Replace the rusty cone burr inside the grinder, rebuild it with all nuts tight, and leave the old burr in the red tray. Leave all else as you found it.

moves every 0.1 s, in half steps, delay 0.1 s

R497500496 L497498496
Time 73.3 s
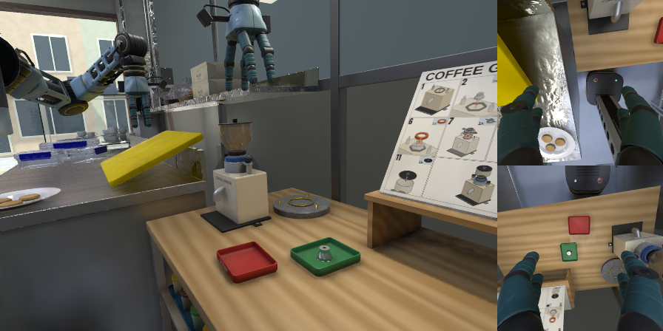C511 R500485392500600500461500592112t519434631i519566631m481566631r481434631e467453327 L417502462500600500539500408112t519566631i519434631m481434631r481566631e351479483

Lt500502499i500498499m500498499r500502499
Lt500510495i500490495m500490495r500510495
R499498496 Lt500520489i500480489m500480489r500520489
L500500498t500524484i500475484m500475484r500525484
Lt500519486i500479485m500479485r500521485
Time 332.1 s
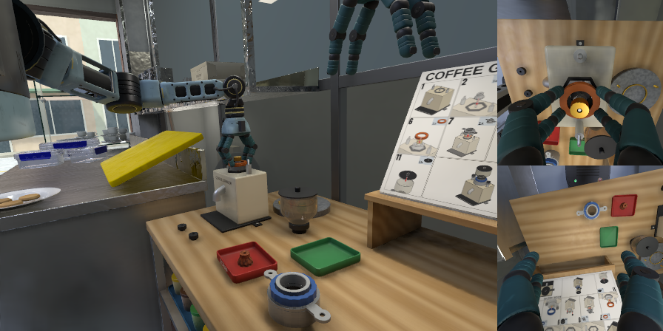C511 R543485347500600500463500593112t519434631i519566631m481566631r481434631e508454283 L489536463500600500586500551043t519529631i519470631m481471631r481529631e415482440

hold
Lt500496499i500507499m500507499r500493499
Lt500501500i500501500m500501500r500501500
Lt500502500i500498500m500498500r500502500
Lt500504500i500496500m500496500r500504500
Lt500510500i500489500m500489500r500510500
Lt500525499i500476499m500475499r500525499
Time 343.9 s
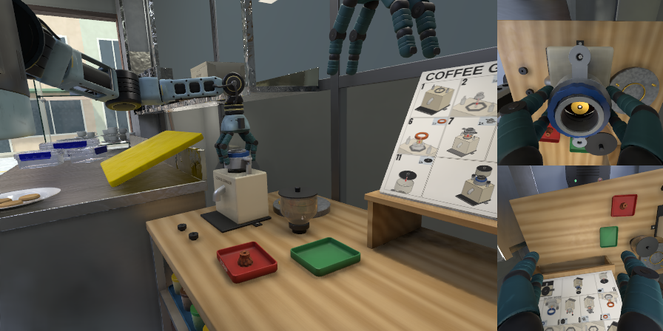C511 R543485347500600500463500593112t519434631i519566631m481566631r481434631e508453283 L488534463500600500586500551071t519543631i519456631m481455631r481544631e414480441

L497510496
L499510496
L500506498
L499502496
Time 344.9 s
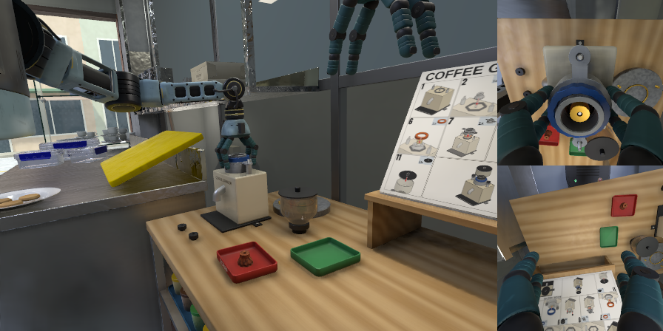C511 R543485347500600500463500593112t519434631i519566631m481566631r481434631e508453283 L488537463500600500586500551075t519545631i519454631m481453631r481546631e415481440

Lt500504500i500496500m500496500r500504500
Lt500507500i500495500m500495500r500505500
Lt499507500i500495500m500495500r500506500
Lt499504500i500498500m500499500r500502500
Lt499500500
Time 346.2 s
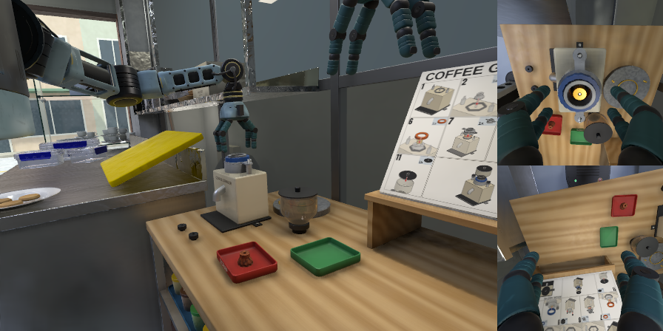C511 R543485347500600500463500593112t519434631i519566631m481566631r481434631e508453283 L488524463500600500586500551084t519550631i519450631m481450631r481550631e415477441

L497498496
hold
hold
L484496478500498502500t500490500i500509500m500509500r500492500
L467494457500496502500t500488500i500511500m500511500r500489500
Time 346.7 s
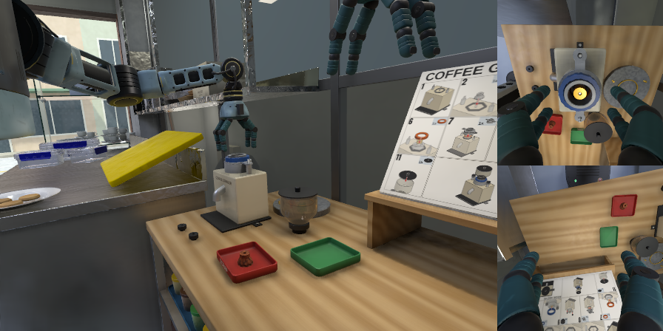C511 R543485347500600500463500593112t519434631i519566631m481566631r481434631e508453283 L488524462500600500586500551081t519549631i519451631m481451631r481549631e414477441

L435494428502490502500t500488500i500511500m500511500r500489500
L407496406502484502500t500488500i500511500m500511500r500489500
L380510402503480504500t500488500i500511500m500512500r500489500
L364530413501476506500t500488500i500512500m500512500r500488500
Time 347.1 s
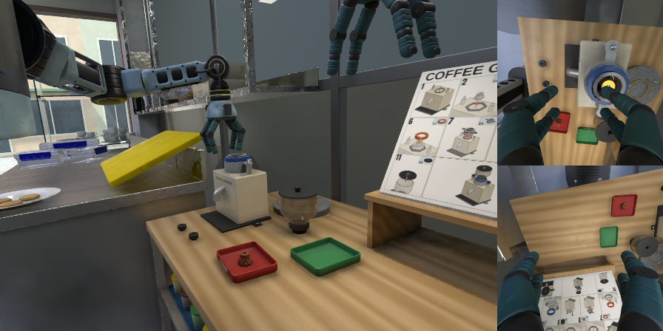C511 R543484347500600500463500593112t519434631i519566631m481566631r481434631e508453283 L471524447499600503581499559048t519531631i519466632m481466631r481535632e398474443

L359558446501474506500t500495500i500511500m500511500r500489500
L364584476501472506500t500496500i500506500m500506500r500495500
L384612497501474506500i500502499m500502499r500498499
L408634505501476506500t500493499i500508498m500508498r500492498
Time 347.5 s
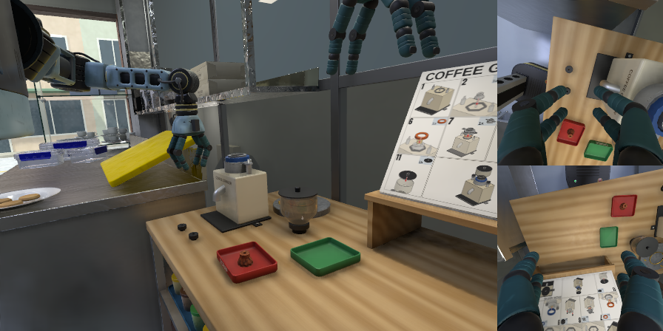C511 R543484347500600500463500593112t519434631i519566631m481566631r481434631e508453283 L451537442496600504571500570036t519526631i519473631m481474631r481527632e379465441

L436646505501478504500t500499500i500502500m500501500r500498500
L456646503503480504500i500501500
L476620500504484501500
L488586498
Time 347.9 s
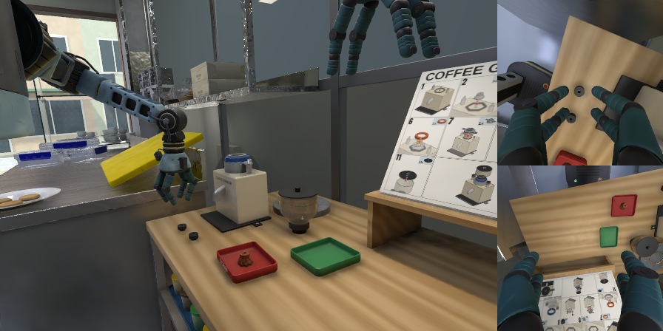C511 R544485347500600500463500593112t519434631i519566631m481566631r481434631e508453283 L442563443493600504562501578032t519524631i519476631m481475631r481525631e380468441

L495546497502494500500
hold
hold
hold
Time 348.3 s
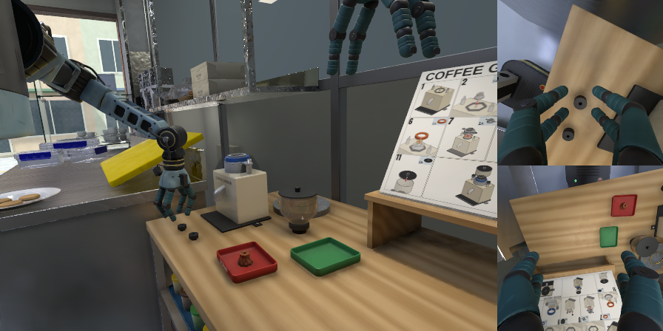C511 R543485347500600500463500593112t519434631i519566631m481566631r481434631e508453283 L442569443493600505560500580033t519525631i519475631m481475631r481525631e382471441

L500498498
hold
hold
L500500500
hold
hold
L500498498
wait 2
L500514498
L500530498
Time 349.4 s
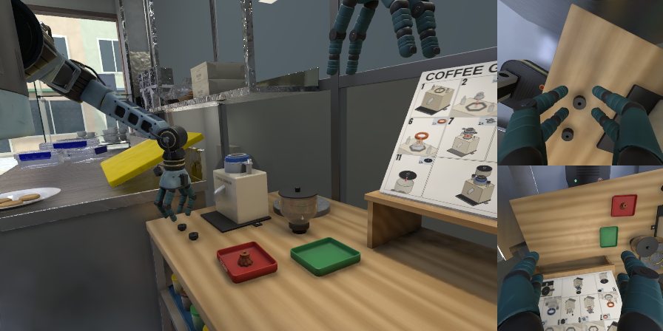C511 R543485347500600500463500593112t519434631i519566631m481566631r481434631e508453283 L442569443493600505560500580033t519525631i519475631m481475631r481525631e382472441

L497540496
L497540496
L498526498
hold
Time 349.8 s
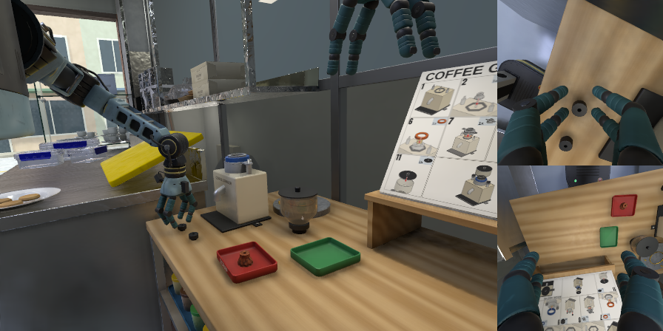C511 R543485347500600500463500593112t519434631i519566631m481566631r481434631e508453283 L442576443493600504560501580033t519525631i519475631m481475631r481525631e384476441

hold
hold
Lt500495500i500505500m500505500r500494500
hold
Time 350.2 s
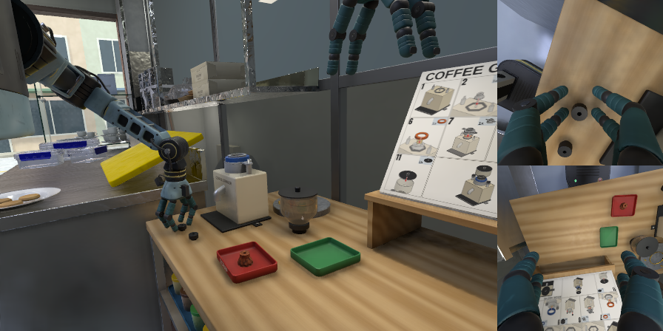C511 R543485347500600500463500593112t519434631i519566631m481566631r481434631e508453283 L442577443493600505560500580029t519523631i519477631m481477631r481523631e384476441

Lt500495500m500506500r500494500
Lt500496500i500505500m500505500r500495500
Lt500497499i500504499m500505498r500495498
Lt500494498i500510497m500510496r500489496
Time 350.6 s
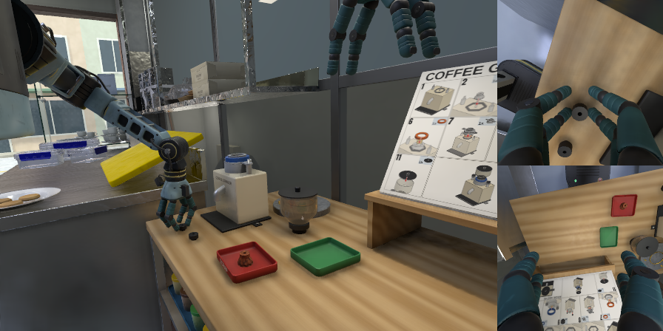C511 R543485347500600500463500593112t519434631i519566631m481566631r481434631e508453283 L442576443493600505560500580019t519517631i519482631m481481631r481519631e384476441

L500496498t500490496i500515494m500517493r500483493
L500476498502494500500t500490496i500516493m500519492r500481492
L500448500502482498500i500511495
L507406505500460498500t500507504i500490505m500501501r500499501
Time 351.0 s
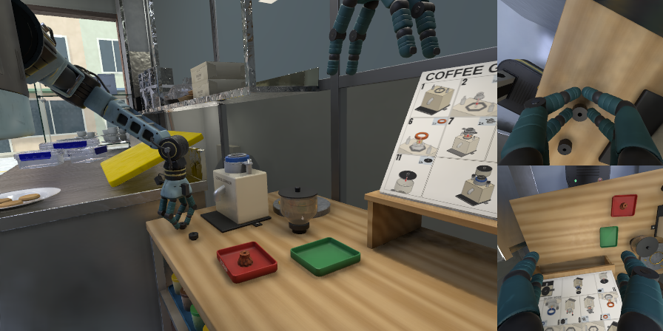C511 R543485347500600500463500593112t519434631i519566631m481566631r481434631e508453283 L442573444493600505557500582000t519509627i519496625m481482630r481517630e383474441

L518374511499440496500t500508504
L533354525498422498500
L549352541498414498500i500494502m500503500
L568362558498412498500r500497499
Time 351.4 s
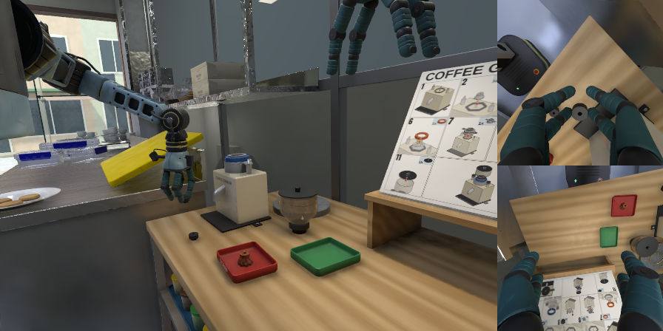C511 R543485347500600500463500593112t519434631i519566631m481566631r481434631e508453283 L447550448494600502519499598016t519516631i519484631m481481632r481519632e380466441

L584374569498414498500m500504500
L596388579498420500500m500504499r500496499e585546514
L605402586498426500500m500505499e615546511
L605424586500424502500r500496499
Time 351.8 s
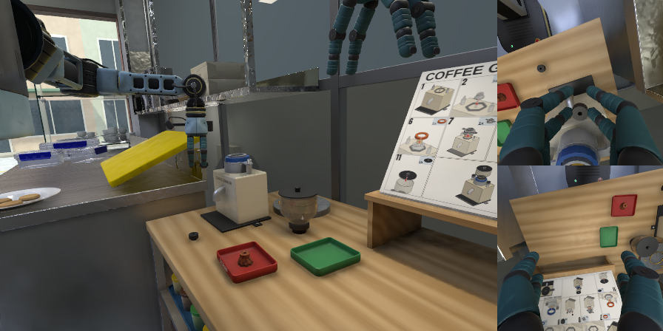C511 R543485347500600500463500593112t519434631i519566631m481566631r481434631e508453283 L465528464494600497465501594017t519517631i519483631m481482632r481519632e392472443

L598446577500420502500r500495498
L570478553501424504500m500505498
L541502528502438502500
L516510510502462502500m500506498r500494498
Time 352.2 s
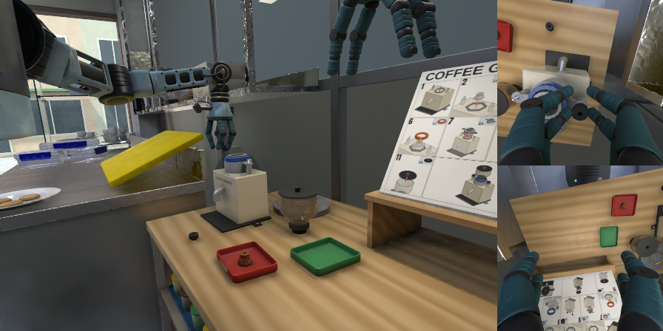C511 R544485347500600500463500593112t519434631i519566631m481566631r481434631e508453283 L477525473494600493429500571017t519517631i519483631m481482632r481519631e411476442

Lm500506498
L500500498502494500500
hold
Lr500493498
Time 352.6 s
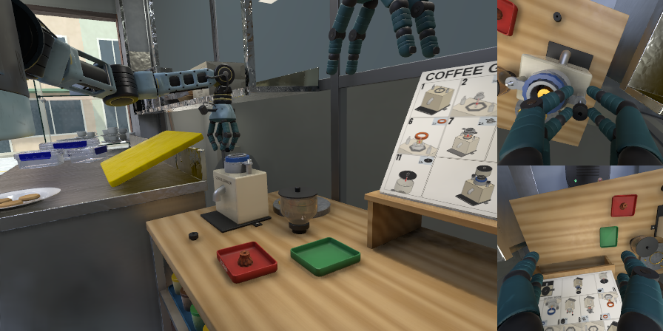C511 R543484347500600500463500593112t519434631i519566631m481566631r481434631e508453283 L477525473494600494426500567017t519517631i519483631m481482632r481518631e412477442

Lm500507497
L498502498
L498504498r500492498
L498510498
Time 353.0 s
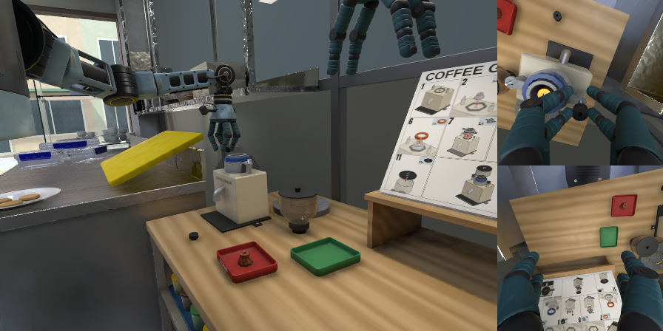C511 R543485347500600500463500593112t519434631i519566631m481566631r481434631e508453283 L477526474494600494426500567017t519517631i519483631m481482631r481518631e412477442

L498516498m500507498
L498518498r500491497
L498518498m500508498
hold
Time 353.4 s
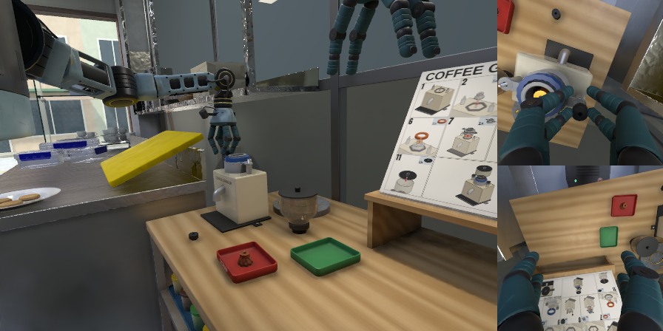C511 R543485347500600500463500593112t519434631i519566631m481566631r481434631e508453283 L477529474494600494426500567017t519517631i519483631m481482631r481518631e412478442

L499504496
Lm500509497
Lr500491497
Lm500510497
hold
hold
Lm500510497
Lr500490497
Lm500511497
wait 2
L498500498500512500500
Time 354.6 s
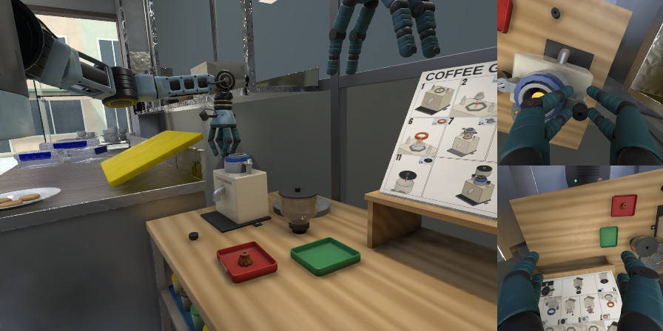C511 R543485347500600500463500593112t519434631i519566631m481566631r481434631e508453283 L477530474494600494426500567017t519517631i519483631m481482631r481518631e412478442

L494500501500528500500r500489496
L493500505500558500500m500511496
L491500510500588500500
L492500513500614500500m500512496
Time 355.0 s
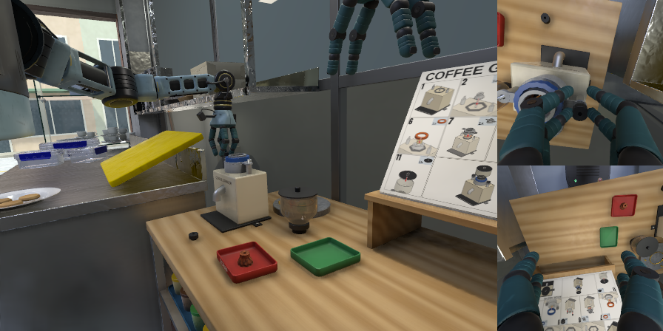C511 R543485347500600500463500593112t519434631i519566631m481566631r481434631e508453283 L476530475493600496449500586017t519517631i519483631m481482631r481518631e412478442

L493500517500628500500r500489496
L497500519502634500500
L501500518502636500500
L507500517502636500500r500489496
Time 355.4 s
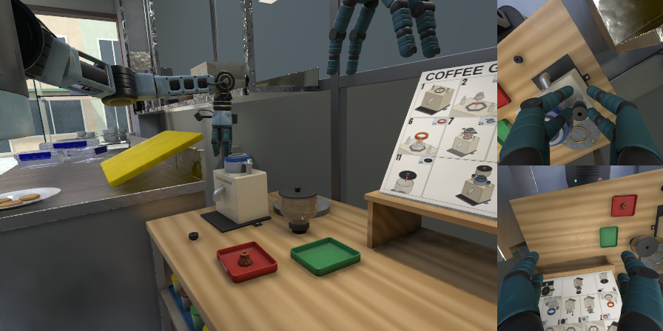C511 R543485347500600500463500593112t519434631i519566631m481566631r481434631e508453283 L476530479493600503536500593017t519517631i519483631m481482631r481517631e411477442

L511500516502636502500m500513496
L512500512502636500500r500488496
L516500510502636500500
L517498505502636500500
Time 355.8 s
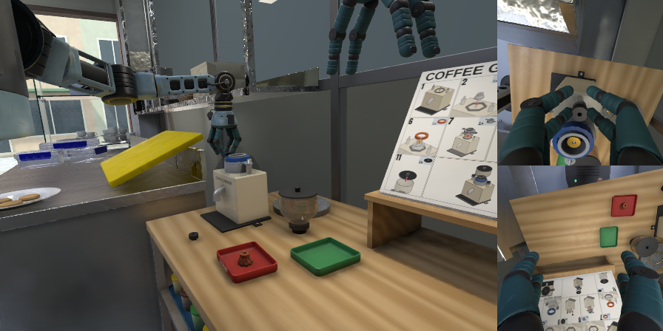C511 R543485347500600500463500593112t519434631i519566631m481566631r481434631e508453283 L478530481497600507593500537017t519517631i519483631m481482631r481517631e411476442

L519498503502636500500m500514495
L520500497502636500500
L519500493502636500500
L516500489500636500500
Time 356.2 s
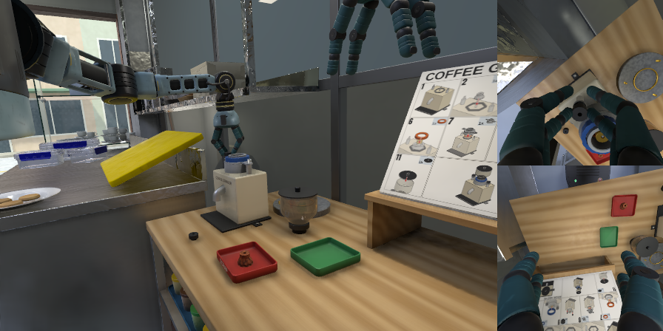C511 R543485347500600500463500593112t519434631i519566631m481566631r481434631e508453283 L482530481502600508594500466017t519517631i519483631m481482631r481518631e412476442

L516498487500638500500m500514495
L514498484500638500500
L509500482500630498500m500514495r500487496
L504500485500590498500
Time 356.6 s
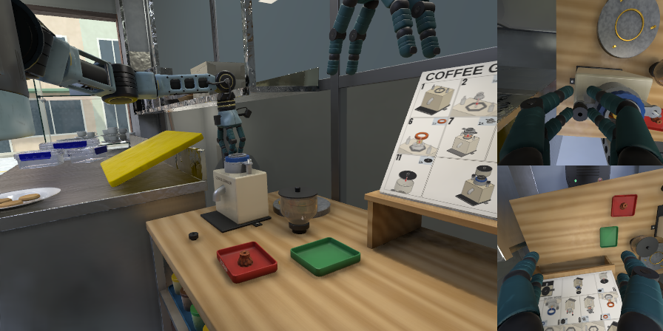C511 R543485347500600500463500593112t519434631i519566631m481566631r481434631e508453283 L484530479508600503531500405017t519517631i519483631m481483631r481518631e412476442

L501500492500546498500m500514495
Lr500486495
hold
Lr500485495
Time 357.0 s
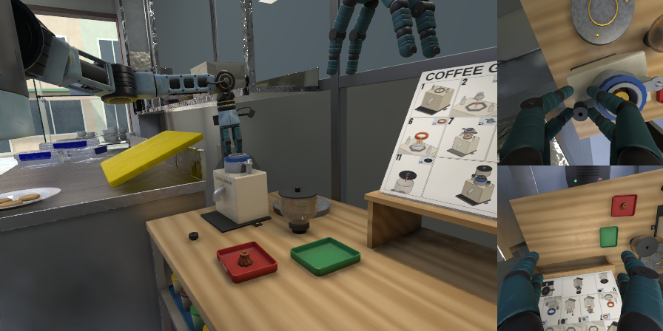C511 R543485347500600500463500593112t519434631i519566631m481566631r481434631e508453283 L485530478508600502520500402017t519517631i519483631m481483631r481518632e411476442

L500498498500496500500t500506500i500494500m500508496r500491496
L498498500500476500500t500507500i500493500m500506496r500493496
L497500505500452500500i500494500m500505497r500494496
L493498509502418500500m500504497r500495497
L490498512502392500500m500503498
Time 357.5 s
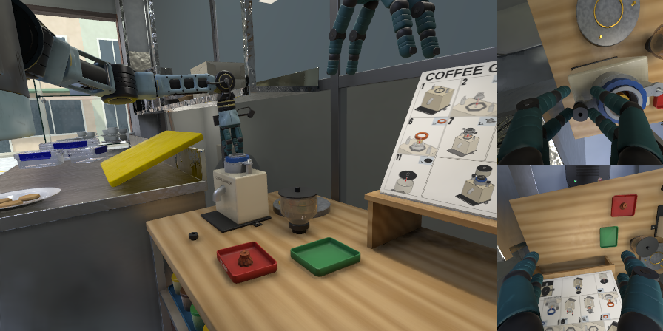C511 R543485347500600500463500593112t519434631i519566631m481566631r481434631e508453283 L484530479507600503544500410030t519523631i519477631m481483630r481519630e411476442

L486496511500376500500m500502499r500496498
L483496509500372500500m500501499r500497498
L483496507500370500500m500500499r500498499
L480498503500370500500m500499500r500498499
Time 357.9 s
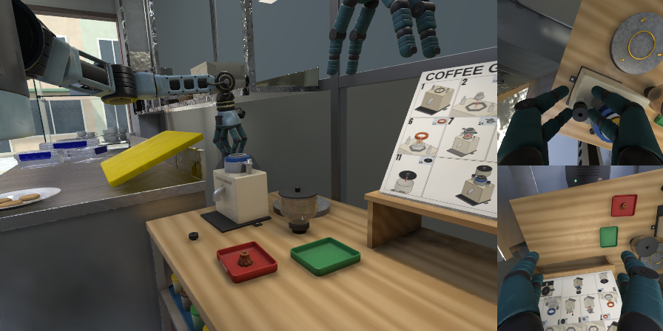C511 R543485347500600500463500593112t519434631i519566631m481566631r481434631e508453283 L482530481504600507590500456031t519523631i519476631m481481630r481519629e411476442

L479498497502370500500m500499500r500499500
L479498493500370500500m500499501r500500501
L480498489500370500500m500499501r500501501
L482498489500370500500m500498501r500502501
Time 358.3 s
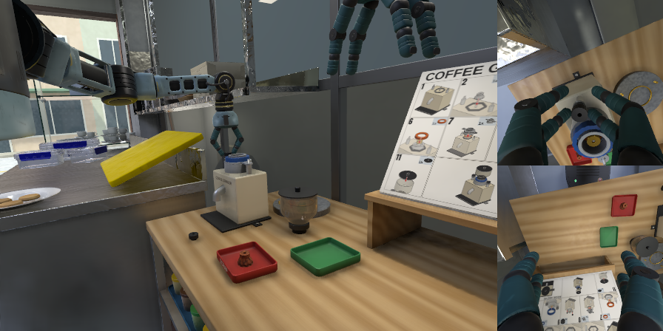C511 R543485347500600500463500593112t519434631i519566631m481566631r481434631e508453283 L478530481497600508591499542031t519523631i519476631m481479630r481519630e411477442

L483498485500370500500m500498501r500504501
L487498482500370500500
L490498479498370500500m500499500
L492498479498370500500m500499500
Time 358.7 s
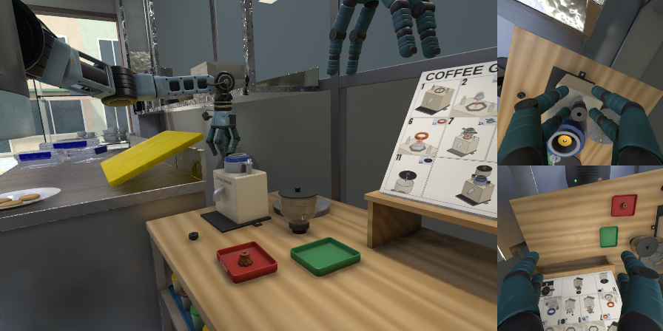C511 R543485347500600500463500593112t519434631i519566631m481566631r481434631e508453283 L476530479493600503534499594031t519523631i519476631m481477631r481523631e411477442

L496498478498370500500e510500498
L500498478500370500500
L505498479500370500500
L507498481500378500500
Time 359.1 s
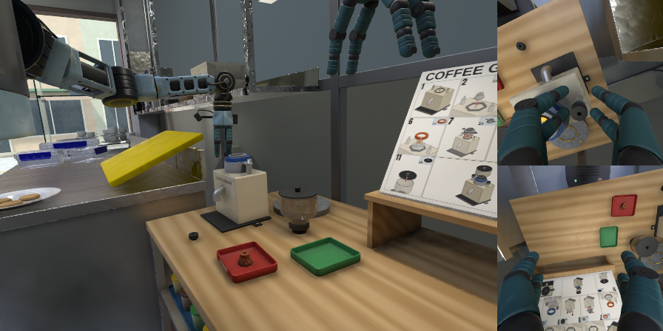C511 R543485347500600500463500593112t519434631i519566631m481566631r481434631e508453283 L476530476493600498466500594031t519523631i519476631m481477631r481523631e411478442

L506498485498414500500
L503498491
hold
L497498496500498500500
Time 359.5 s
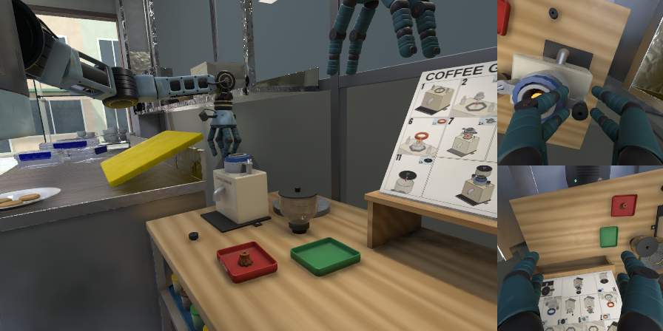C511 R543485347500600500463500593112t519434631i519566631m481566631r481434631e508453283 L477530474494600494427500568031t519523631i519476631m481477631r481523631e412478441

hold
hold
L498498498500502500500t500495500i500506500m500505500r500495500
L498498498500504500500
L498498498500510500500t500495500
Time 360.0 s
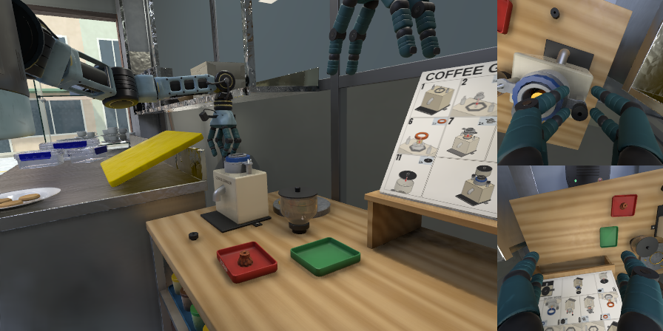C511 R543485347500600500463500593112t519434631i519566631m481566631r481434631e508453283 L477530474494600494427500569022t519519631i519481631m481480631r481520631e412478442

L496498499502516500500t500499499i500502499m500502499r500499499
L494498501502534500500t500495498i500508497m500509497r500491497
L492498503500554500500t500490496i500516493m500518493r500483493
L491498510500588500500t500486494i500522490m500524490r500477490
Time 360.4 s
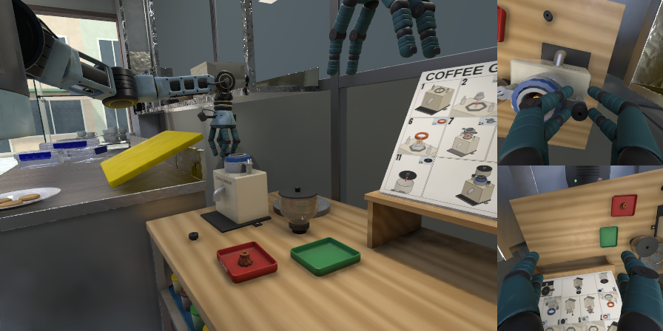C511 R544485347500600500463500593112t519434631i519566631m481566631r481434631e508453283 L476530475493600495446500584005t519512628i519491628m481481630r481518630e412478442

L492496513500616500500t500490496i500517492
L495496517502634500500t500495498i500509496r500479491
L499496518502642500500t500502501i500498501m500514495r500488496
L503496518502644500500t500508503i500489504m500504499r500498499
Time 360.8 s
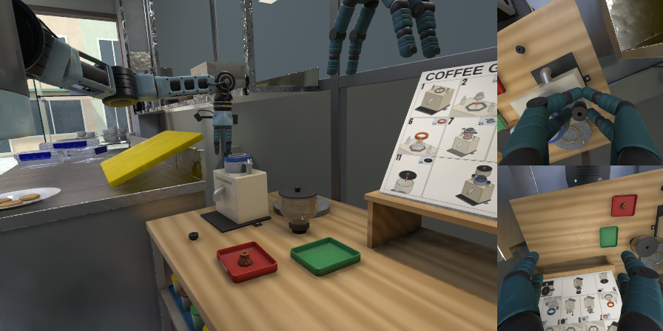C511 R543485347500600500463500593112t519434631i519566631m481566631r481434631e508453283 L476530478492600502523500597000t519510627i519496626m481481631r481517630e412477442

L507496517500644500500t500508504i500486506m500502501r500500501
L511498514502642500500i500489505r500499501
L514498512502642500500m500504500
L517498507502642500500r500498501
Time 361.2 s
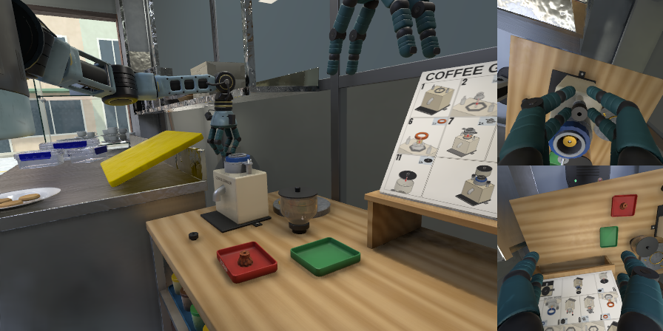C511 R543485347500600500463500593112t519434631i519566631m481566631r481434631e508453283 L478530481496600507589500546017t519517631i519484631m481481632r481518631e411476442

L519498503502644500500m500505499
L520498499502644500500i500499500m500505499r500497500
L519498495502644500500m500506499
L518498489500642500500r500496499
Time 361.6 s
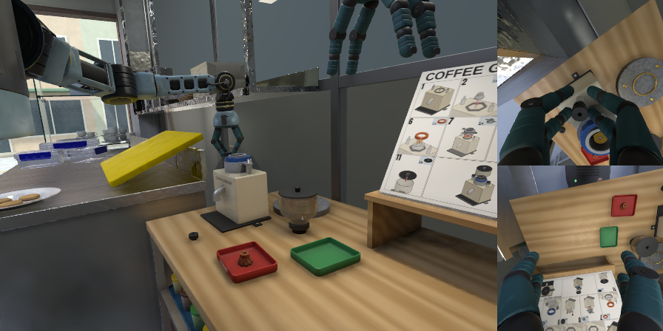C511 R543485347500600500463500593112t519434631i519566631m481566631r481434631e508453283 L482530481503600508592500461018t519517631i519483631m481481632r481519632e411476442

L516500485500642500500m500506498
L513500482500642500500m500506498
L509498480500636500500r500495498
L506498485500596498500m500506498
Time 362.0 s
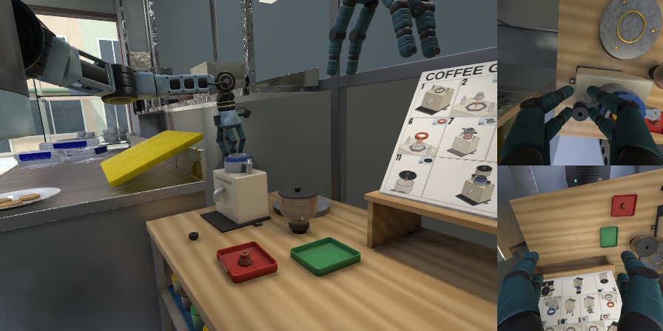C511 R543485347500600500463500593112t519434631i519566631m481566631r481434631e508453283 L484530479507600504542500409018t519517631i519483631m481482632r481519632e412476442

Lr500494498
Lm500507498r500494498
Lr500493498
Lm500507497
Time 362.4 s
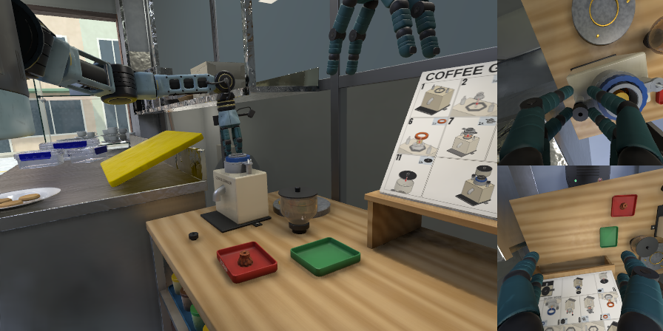C511 R543485347500600500463500593112t519434631i519566631m481566631r481434631e508453283 L485530478509600502521500402018t519517631i519483631m481482632r481519632e411476442

L498498498500496500500t500506500i500494500m500501498r500499498
L498498500500478500500i500493500m500499498r500500498
L497498505502452500500i500494500m500498498r500501497
L493498507502418500500m500498499r500501498
L489498510500392500500t500501500m500497500r500502499
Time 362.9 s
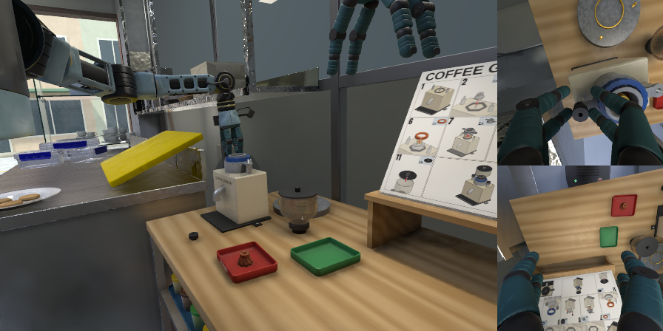C511 R543485347500600500463500593112t519434631i519566631m481566631r481434631e508453283 L485530479508600503538500408029t519523631i519477631m481481630r481520630e411476442

L486498511500378500500m500496501
L483498509500372500500r500502501
L481498505500372500500r500502502
L480498501500370500500
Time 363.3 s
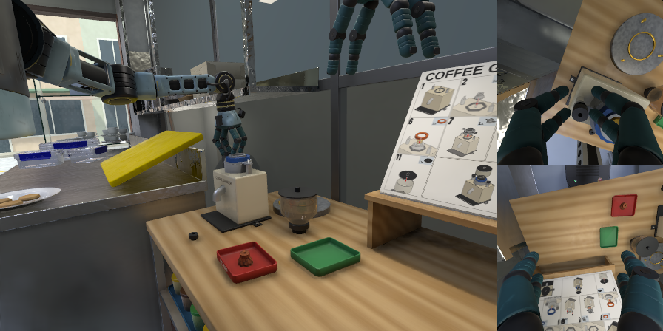C511 R543485347500600500463500593112t519434631i519566631m481566631r481434631e508453283 L482530481504600508590500457031t519523631i519476631m481477630r481522630e411476442

L479498497500370500500
L479498495500370500500
L480498491500372500500
L482498489500372500500
